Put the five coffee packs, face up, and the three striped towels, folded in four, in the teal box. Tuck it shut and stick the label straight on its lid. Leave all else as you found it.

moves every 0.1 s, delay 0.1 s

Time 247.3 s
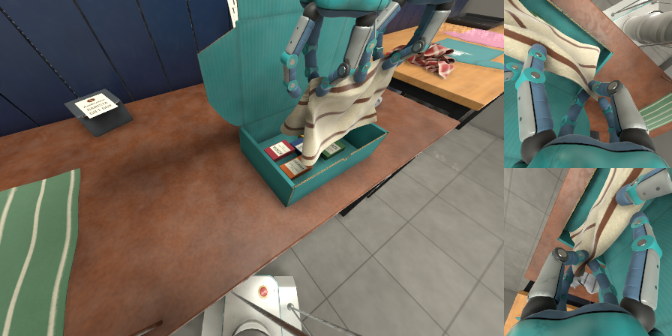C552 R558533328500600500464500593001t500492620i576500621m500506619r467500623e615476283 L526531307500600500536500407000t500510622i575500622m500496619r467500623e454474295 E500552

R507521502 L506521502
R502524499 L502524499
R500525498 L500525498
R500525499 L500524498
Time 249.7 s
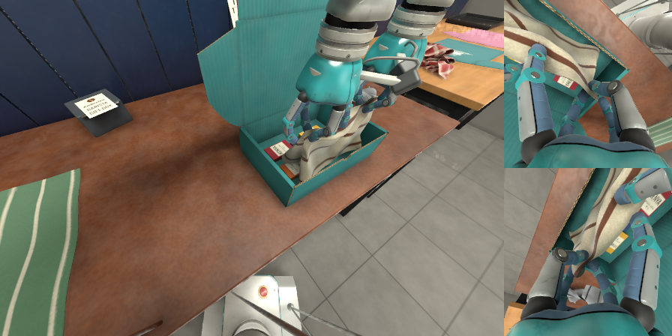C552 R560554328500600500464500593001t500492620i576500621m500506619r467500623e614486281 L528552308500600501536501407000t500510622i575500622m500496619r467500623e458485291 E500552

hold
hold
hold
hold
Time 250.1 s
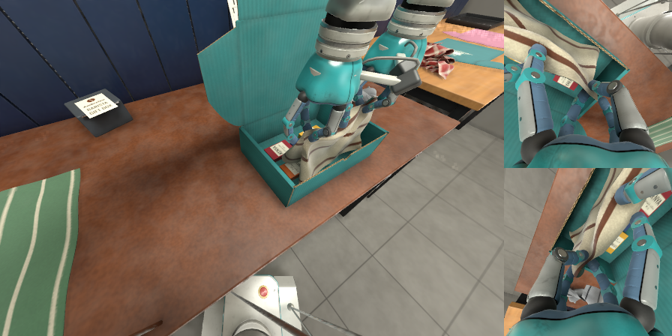C552 R560554328500600500464500593001t500492620i576500621m500506619r467500623e614486281 L528552308500600501536501407000t500510622i575500622m500496619r467500623e458485291 E500552

hold
hold
hold
hold
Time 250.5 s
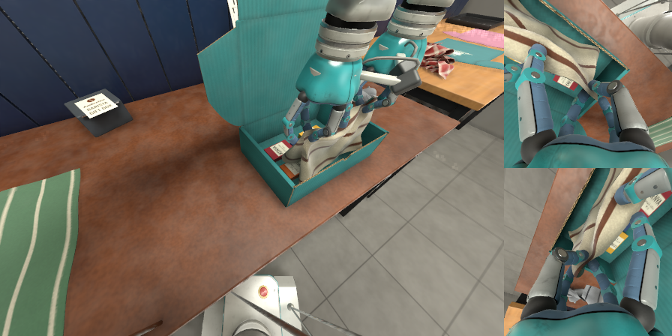C552 R560554328500600500464500593001t500492620i576500621m500506619r467500623e614486281 L528552308500600501536501407000t500510622i575500622m500496619r467500623e458485291 E500552

R501495499 L500495499499500500500
R501490499499500500500 L500490499
R500485498 L500485499499500499500
R500482497499500499500 L501482497
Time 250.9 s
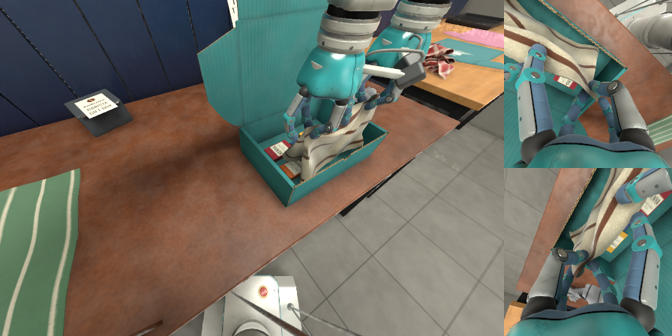C552 R560551328500600499464501593001t500492620i576500621m500506619r467500623e614484281 L528549308501600499535499407000t500510622i575500622m500496619r467500623e458483292 E500552

R501479496498500498500 L501479496498500499500
R502477496497500498500 L502477495497500498500
R504477493497500498500 L504477493497500498500
R506478490496500498500 L506478491496500498500
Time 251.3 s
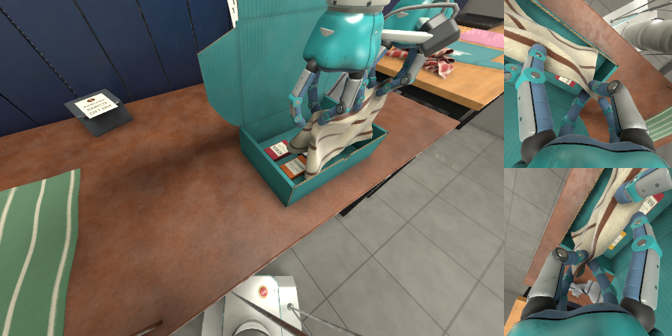C552 R562541326503600496464505593001t500492620i576500621m500506619r467500623e615479282 L529540306503600496535495407000t500510622i575500622m500496619r467500623e457479293 E500552

R508481487495500497500 L507480487496500498500
R509483485496500497500 L509483485496500497500e500501499
R509486483496500497500 L510486484496500497500
R510489482495500497500 L511489482495500497500
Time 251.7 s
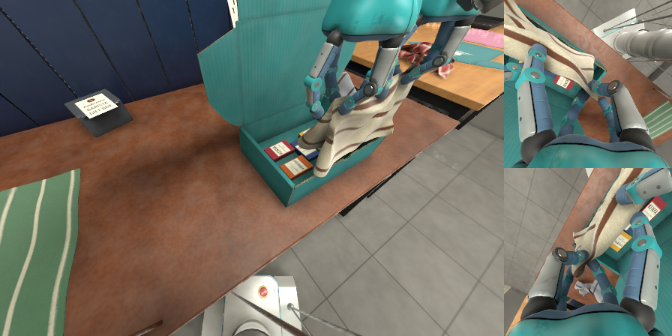C552 R565534320507599489465513593001t500492620i576500621m500506619r467500623e618476280 L533533300507599489535487407000t500510623i575500622m500496619r467500623e457478293 E500552

R512494481495500497500 L512494481495500497500
R512499480495500497500 L512500480496500497500
R511504480496500498500 L511504480496500498500
R511507481496500498500 L511507481496500498500
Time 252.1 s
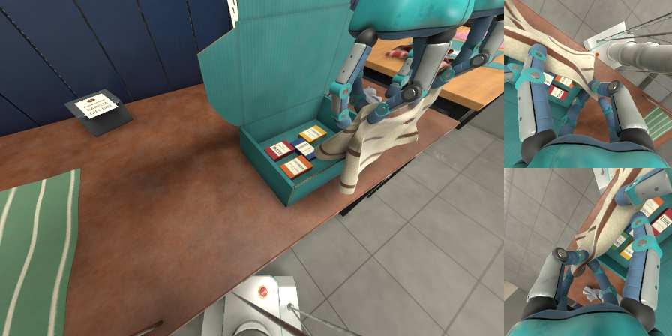C552 R570534312511598482465520591001t500492620i576500621m500506619r467500623e622475277 L538532291511598482534480408000t500510623i575500622m500497619r467500623e460480292 E500552

R511511482496500498500 L511510482497500498500
R509514485497500498500 L509513485498500498500
R506517491 L505518490498500499500
R502520495499500499500 L502521496499500499500
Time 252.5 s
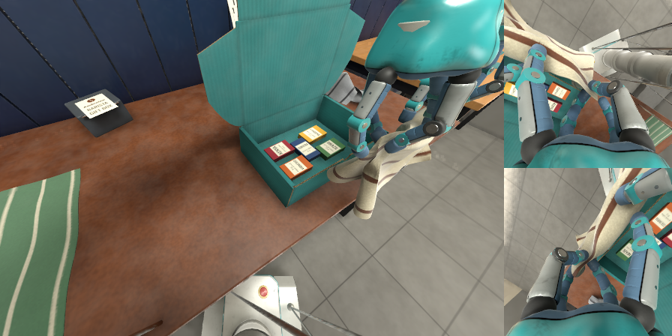C552 R574541306514597478466525591001t500492620i576500621m500506619r467500623e625477274 L542539285513597478534475409000t500510623i575500622m500497619r467500623e462485289 E500552

R500522498 L501522499
R499521501501500500500 L499521500
R496516506503500501500e496507502 L495516506502500501500
R492510512504500503500e494503505 L492510512504500503500
